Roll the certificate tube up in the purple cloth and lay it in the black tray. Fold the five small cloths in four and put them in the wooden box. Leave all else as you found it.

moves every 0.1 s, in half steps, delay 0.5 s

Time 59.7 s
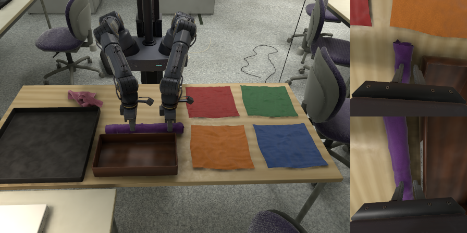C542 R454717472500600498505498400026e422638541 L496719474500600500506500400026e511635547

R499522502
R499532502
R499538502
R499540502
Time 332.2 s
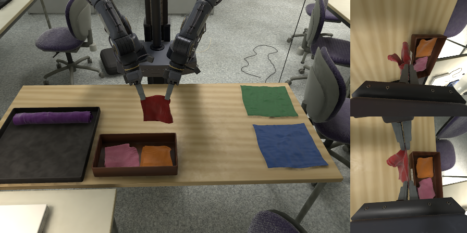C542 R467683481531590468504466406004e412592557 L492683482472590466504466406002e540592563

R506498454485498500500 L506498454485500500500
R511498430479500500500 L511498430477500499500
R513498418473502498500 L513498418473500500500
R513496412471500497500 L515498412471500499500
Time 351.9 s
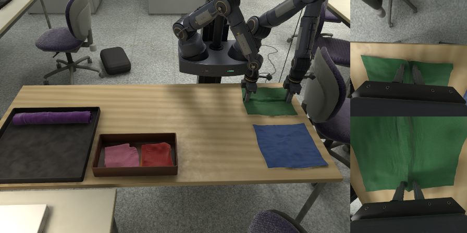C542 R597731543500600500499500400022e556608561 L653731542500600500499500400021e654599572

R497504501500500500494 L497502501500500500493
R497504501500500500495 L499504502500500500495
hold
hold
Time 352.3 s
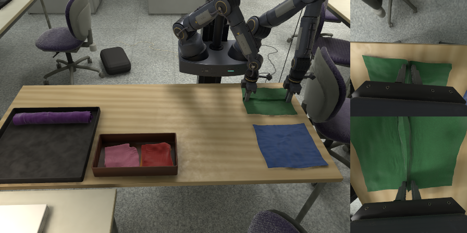C542 R597731543500600500499500400013e556608561 L653731542500600500499500400013e654599572

hold
hold
hold
hold
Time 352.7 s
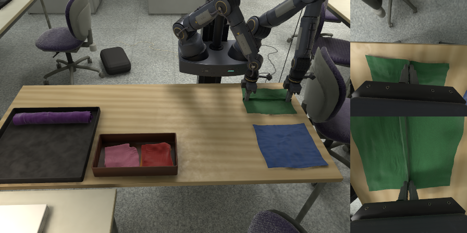C542 R597731543500600500499500400004e556608561 L653731542500600500499500400002e654599572

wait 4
R497500501 L499500502
R497498501 L499498502
R497488501 L497488503
R497478503 L497478503
R499468504 L497468501
R499466502 L499464502
R497474501 L499474502
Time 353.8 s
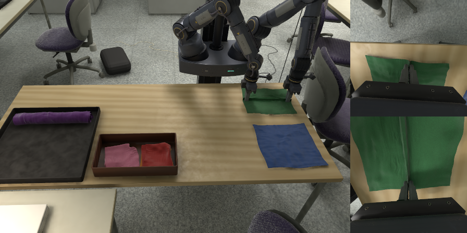C542 R597731543500600500499500400002e556608561 L653731542500600500499500400002e654600572

R497486501 L497486501
hold
R500498500
L499498502
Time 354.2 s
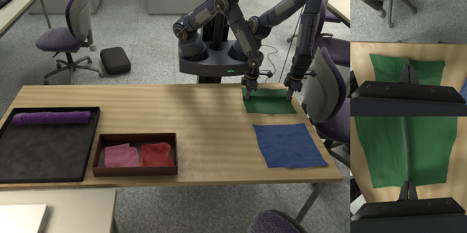C542 R597727543500600500499500400002e554605562 L653727542500600500499500400002e654597576

hold
hold
hold
R497480501 L497482501
R497460501 L497462501
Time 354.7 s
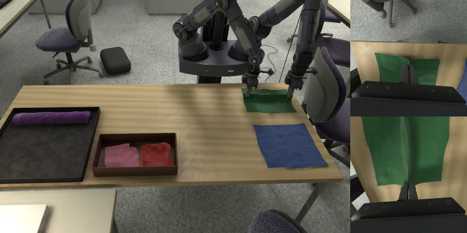C542 R597723543500600500499500400002e553603563 L653723542500600500499500400002e654595579

R497442503502500501500e478470518 L496442501502500501500
R497434503 L495432503
R497428501 L496426501
R491430501503500499500 L493430502503500499500
R480438502504500499500 L480438502504500499500
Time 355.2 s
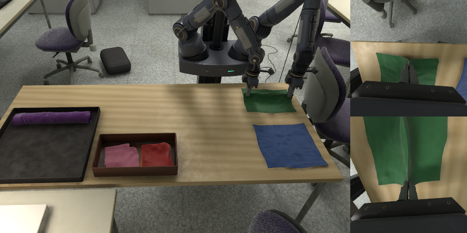C542 R597721543500600500499500400002e552602563 L653721542500600500499500400002e653594580

R468448502506500500500 L468448502506500500500
R453460504510498501500 L452460506508498500500
R439468502511498499500 L439468506511498499500
R432476502511498499500 L432474508513498500500
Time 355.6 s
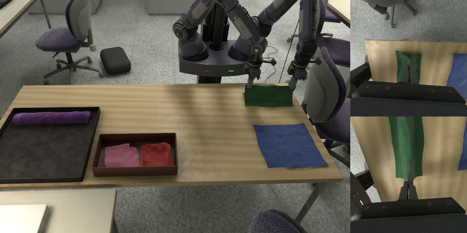C542 R597707543500600501500501400002e546596567 L652707542500600501499501400002e651588590

R430482503510498501500 L431482507513498500500
R429488505510498501500 L428488509510498501500
R427494504510498501500 L428494509508498500500
R427498504508498500500 L428498509508498500500
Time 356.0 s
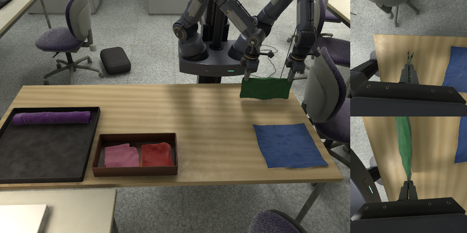C542 R589697543500600507500507400002e537590569 L645697543500600506500506400002e647585596

R425500504508498500500 L426500508508498500500
R425502506508498500500 L426502508506498500500
R427502504508498500500 L426502508506498500500
R427500504506498502500 L426500508508498500500
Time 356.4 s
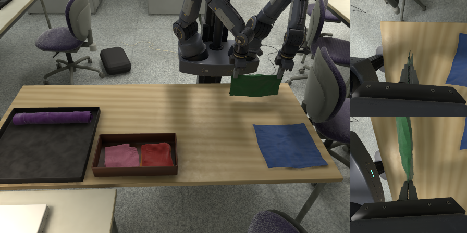C542 R575694543500599514502514401002e524587569 L630693544500599514502514401002e645584594

R429500505506498502500 L431500507508498502500
R444500505506498502500 L444500505506498502500
R463500503 L463500505
R484500503502500501500 L482498503502500501500
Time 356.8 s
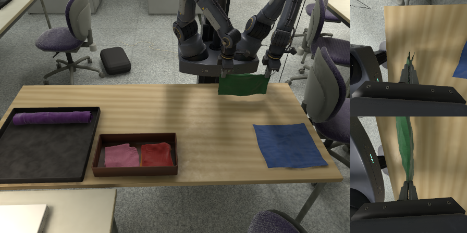C542 R559694544500598520503520402002e514586570 L615694546500598519503519402002e642585588

R495498503
R499498502
L501500503
hold
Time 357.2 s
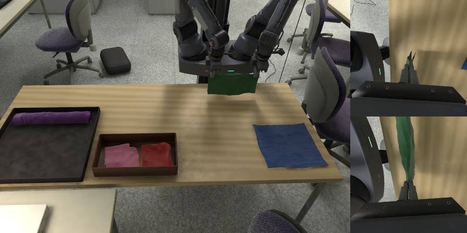C542 R547694544499597524504524403002e506585571 L602694546499597524504524403002e637586581

hold
R502500501
L501500503
hold
hold
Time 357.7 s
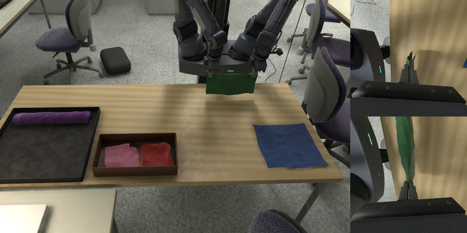C542 R545694545499597525504525403002e505585572 L600694547499597525504525403002e637586580

hold
hold
B500497500
B500491500
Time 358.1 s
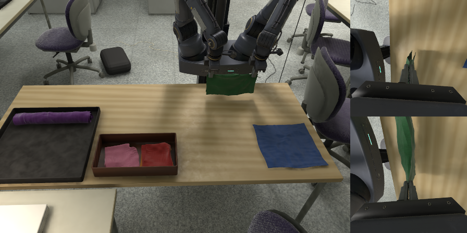C542 R545694544499597525504525403002e505585572 L601694547499597525504525403002e637586580

B500482500
B500473500
R496500501501500498500 B500465500
B500458501
R499498502 B500451501
B500443501
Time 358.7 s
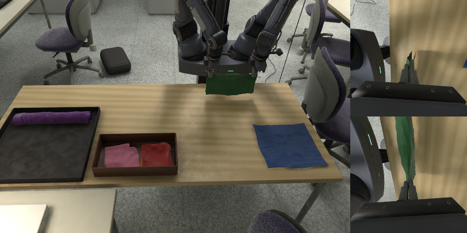C542 R544694544498597525504525403002e504585572 L600694547499597525504525403002e635586580

B500438500
B500435500
B500433500
B501428501
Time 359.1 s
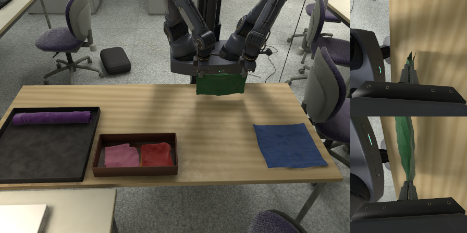C542 R533694544499597525504525403002e490585571 L588694546499597525504525403002e622586579

B501426501
B500428501
B500428500
B500430500
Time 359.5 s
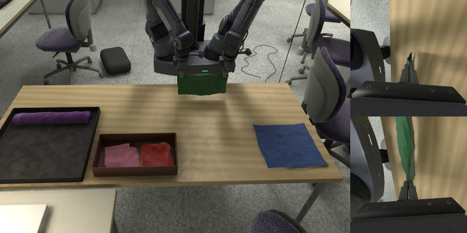C542 R508694543499597525504525403002e465585570 L564694545499597525504525403002e596586578

B500433501
B500438501
B500441500
B500447500
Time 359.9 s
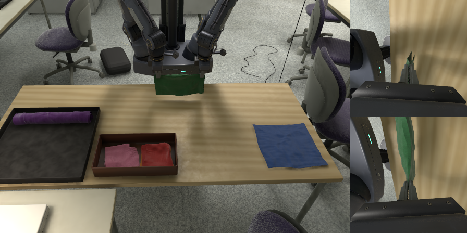C542 R475694541499597525505525403002e434585568 L530694544499597525504525403002e566586577

B500455501
B500462501
B500470500
B500477500
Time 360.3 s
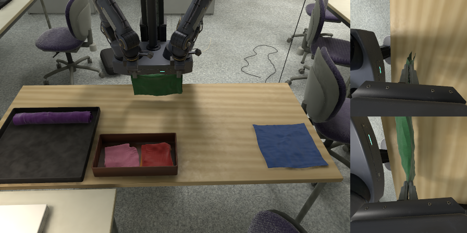C542 R447694540499597525505525403002e406585567 L502694543499597525505525403002e538586576

B500486500
hold
hold
B500500500
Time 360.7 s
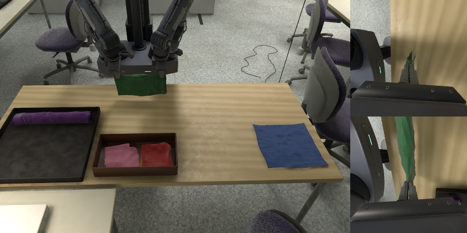C542 R427694539499597525505525403002e386585566 L482694542499597525505525403002e518586575

hold
hold
hold
R500500500 L500500500
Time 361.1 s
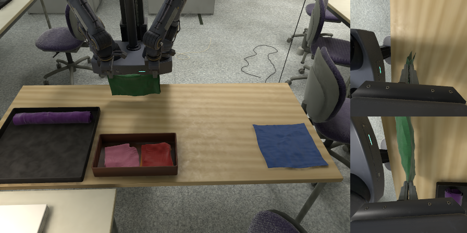C542 R420694539499597525505525403002e379585565 L475694541499597525505525403002e511586575

R500508494 L500508494
R500518485 L500516485
R501522475 L502522473
R502522467502502501500 L503522465502500501500
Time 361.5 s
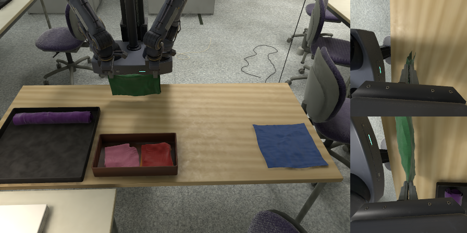C542 R420694539499597525505525403002e380585565 L475694541499597525505525403002e511586575

R502518461 L502520459
R501516456504500501500 L502516454504500501500
R501514456504500501500 L502514454
R500514454504500499500 L502514454504502499500
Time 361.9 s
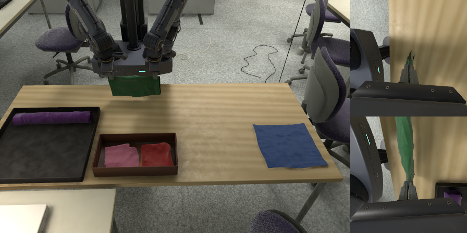C542 R420696537499597525505525403002e380586563 L475696540499597525505525403002e511587572

R499512456 L502512454
R501512456504502499500 L500512454504500499500
R501514456 L500512454
R502514454504500501500 L502514454504500501500
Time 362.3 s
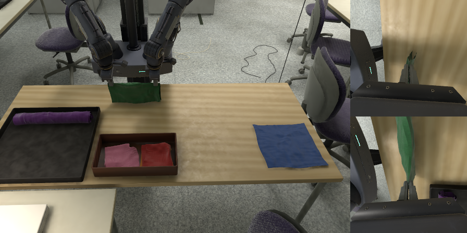C542 R421700529498596527504527404002e383591556 L476700531498596527504527404002e510592564

R501516456504500501500 L501518456504502501500
R502520461506500500500 L500522460506502500500
R501528465506500500500 L499526462506500500500
R501532465508500500500 L501530465508500500500
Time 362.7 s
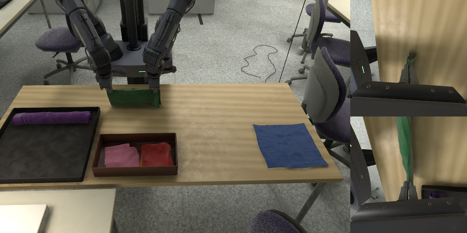C542 R421703519499595530504530405002e385596549 L476703521499595530504530405002e508598556

R500534466508500500500 L502532467508500500500
R500534466508500500500 L501534469508500500500
R499534468506500500500 L501534469506500500500
R501534469504500499500 L500536466504500499500
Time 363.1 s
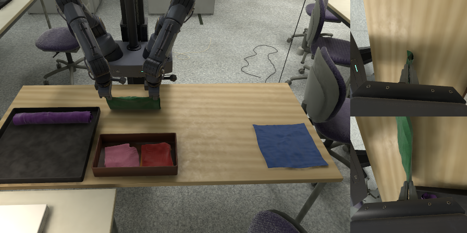C542 R422707509499594534503534406002e388604541 L477707511498594534503534406002e507605548

R501534469504500499500 L500536466504500499500
R499536468504500501500 L501536469504500499500
R499536468504500501500 L501534471504500499500
R501534469 L501532471
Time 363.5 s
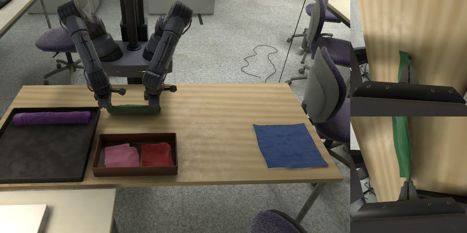C542 R422714502498592540503540408002e391614534 L477714504498592539503539408002e504615540

R501526477503500499500 L501526477502500501500
R500514487 L500516485
R500506494
L501502498
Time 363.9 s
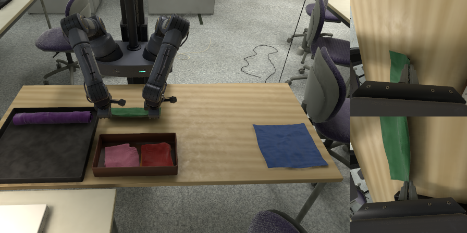C542 R422722495498590543503543410002e393625528 L477722497498590543503543410002e501626533

R499500502
R499500502502500501500 L499498502
hold
R499498502
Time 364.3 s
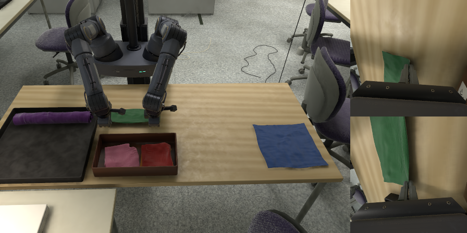C542 R422727489498589545503545411002e395634525 L477728491498589545503545411002e499635530

hold
hold
hold
R499498502500500500516 L499498502500500500516
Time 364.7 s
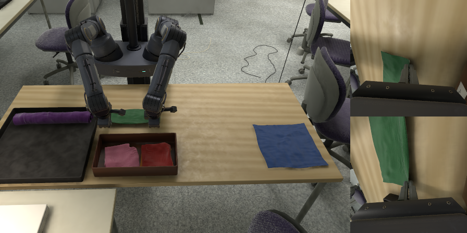C542 R422728489498589545503545411002e396635524 L478728491498589545503545411002e499636530

R499496502
L499496502
R500496500 L500496500
R499492496 L499492496
R500488492 L500490492
R500482485 L500482485
R502478482 L500476481
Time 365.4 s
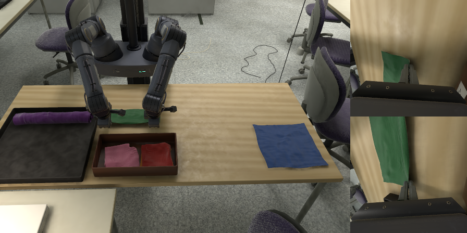C542 R422728489498589546503546411003e396636524 L477728491498589545503545411002e499635530

R499482489 L500482487
hold
hold
L499498502
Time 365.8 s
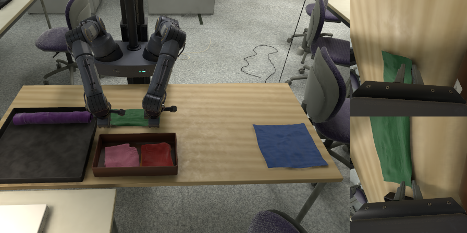C542 R422726487498589546503546411018e396636524 L478726489498589545503545411018e498636529

R501496503498502499503 L499496502500500500503
R501486509494508498500 L497484497496506501500
R503474516488514498505 L495472494489512503505
R507466525484522497500 L492466493486520506500
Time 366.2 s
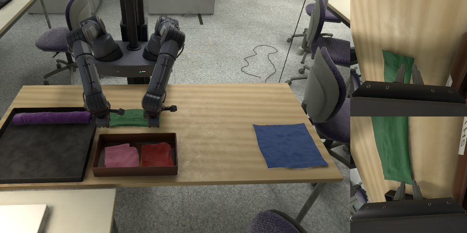C542 R422723485498589546503546411018e397637524 L478724487498589545503545411018e497637529

R510468535483528495500 L488470492485524508500
R513478540485532495500 L484480491488528511500
R516488541489534496504 L481488494491530510504
R518494541488534498500 L481492494491532510500
R518492543488534498500 L480492496491532510500
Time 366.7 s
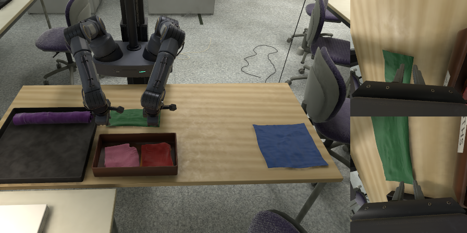C542 R423721486501591542499542409023e394631526 L477721486499591542499542409023e497633530

R516492543489534496500 L482492497491532510500
R516492541489534496503 L480494496493532510504
R517494539488534498500 L478494495493532510500
R518494535488534498500 L479496500494532511500
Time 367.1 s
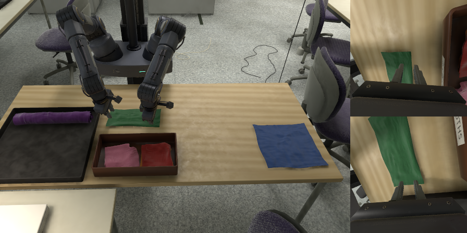C542 R425716494512595530479532408027e388615533 L474717484500594534478533408027e498628532

R520498529490534499500 L479498502496532511500
R522500524491534501503 L478502504497530510500
R524502522491534503500 L475502505497530510500
R524502522489534503500 L475502505499532510504
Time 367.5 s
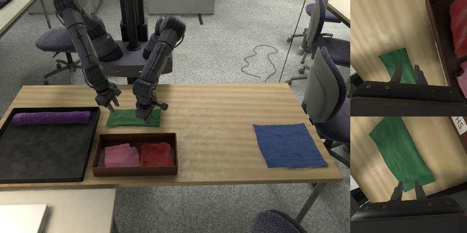C542 R429715502520596518457525413030e386605540 L470715483501596527455525414031e497626533

R524502522489534503500 L477502505499532510500
R524502522489534503503 L475502505499532510505
R523502520491534503500 L475502507499532510500
R520502517491534503500 L477504507499532510500
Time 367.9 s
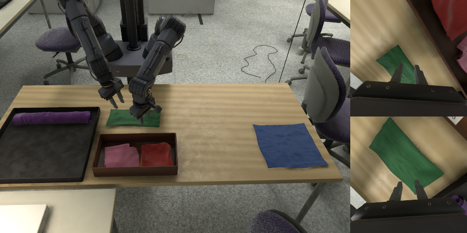C542 R433715508523597506439519423033e389598547 L466715482499597525437519425031e497626533

R522506511491534503500 L479506508501534511500
R523508507491534503500 L481506509503532509500
R522508505492534506500 L481508509504532508500
R522508505492536506503 L478508510504534508503
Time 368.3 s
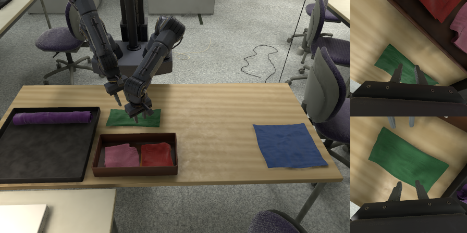C542 R439716513520598491419512442036e400594553 L460716483498597524418512444036e496627532

R520508504492536506500 L478508510504532508500
R518508503492534504504 L479508508504530508504
R516506503494526505500 L483506507503526505500
R510504503495518503500 L490502505501518503500
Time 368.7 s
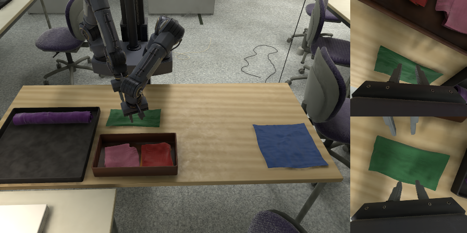C542 R443717515515597481407507463036e414593561 L456717484497597525407506465036e496630531

R505502504497510501500 L494500505499508502500
L497500503499502502500
hold
hold
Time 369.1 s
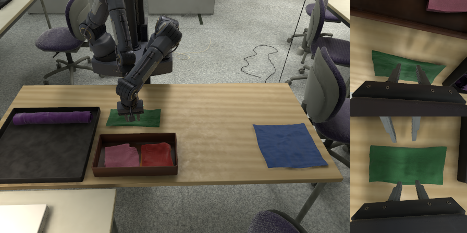C542 R447719516506596474401502485036e430596571 L452719486498596529401502485040e493634529

R504518501500506500500 L496518511500508500500
R508538502500512500500 L495536522500514500500
R508542502500510500500 L496542520
R501532503 L500532508
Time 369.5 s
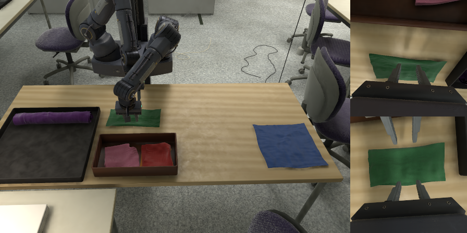C542 R449720516501596471400500497040e436598575 L450720487499596530400500496040e492634529

R499522502 L499522504
R499516502 L499516502
R499510502 L500510500
R499508502 L500506500
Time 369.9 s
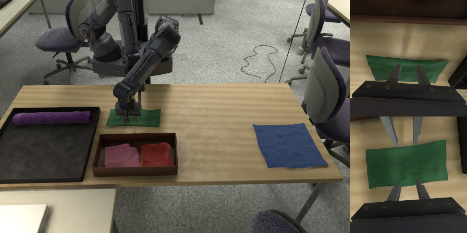C542 R450722516500596471400500500040e439601574 L449722488500595530400499500040e492636529

L499504502
hold
R499504502500500500490 L499504502500502500490
hold
